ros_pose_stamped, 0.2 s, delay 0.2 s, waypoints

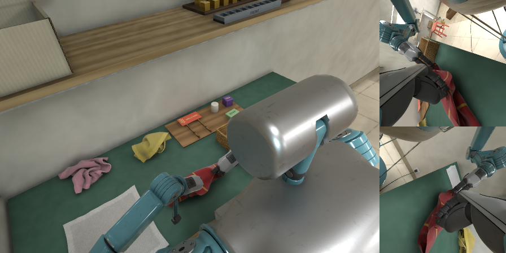R 385 -79 64, 43 0 -90, -6 100 -3, 0, tips 16 41 123, 21 55 125, 5 57 124. L 384 75 64, 44 0 -90, 6 100 3, 0, tips 13 -48 121, 22 -52 125, 4 -51 123. Base. Camera -37 298 794, 64 -38 -66, -55 -83 -6
right_pose: {position: {x: 0.3846, y: -0.0791, z: 0.0637}, orientation: {x: -0.035, y: 0.974, z: -0.007, w: 0.222}}
right_gripper: {position: 0.0000}
right_thumb: {thumb_x: 0.0157, thumb_y: 0.0415, thumb_z: 0.1228}
right_index: {index_x: 0.0211, index_y: 0.0555, index_z: 0.1248}
right_middle: {middle_x: 0.0048, middle_y: 0.0567, middle_z: 0.1243}
left_pose: {position: {x: 0.3843, y: 0.0747, z: 0.0636}, orientation: {x: 0.034, y: 0.974, z: 0.009, w: 0.225}}
left_gripper: {position: 0.0000}
left_thumb: {thumb_x: 0.0134, thumb_y: -0.0484, thumb_z: 0.1209}
left_index: {index_x: 0.0222, index_y: -0.0523, index_z: 0.1248}
left_middle: {middle_x: 0.0036, middle_y: -0.0509, middle_z: 0.1233}
base: {forward: 0.0000, left: 0.0000, turn_left: 0.000}

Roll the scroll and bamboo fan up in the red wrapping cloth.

right_pose: {position: {x: 0.3807, y: -0.0813, z: 0.0557}, orientation: {x: -0.035, y: 0.976, z: -0.007, w: 0.215}}
right_thumb: {thumb_x: 0.0176, thumb_y: 0.0625, thumb_z: 0.1128}
right_index: {index_x: 0.0200, index_y: 0.0420, index_z: 0.1188}
right_middle: {middle_x: 0.0045, middle_y: 0.0511, middle_z: 0.1219}
left_pose: {position: {x: 0.3793, y: 0.0781, z: 0.0556}, orientation: {x: 0.034, y: 0.975, z: 0.008, w: 0.218}}
left_thumb: {thumb_x: 0.0176, thumb_y: -0.0642, thumb_z: 0.1132}
left_index: {index_x: 0.0199, index_y: -0.0386, index_z: 0.1180}
left_middle: {middle_x: 0.0043, middle_y: -0.0461, middle_z: 0.1208}
base: {forward: 0.0001, left: -0.0004, turn_left: 0.000}
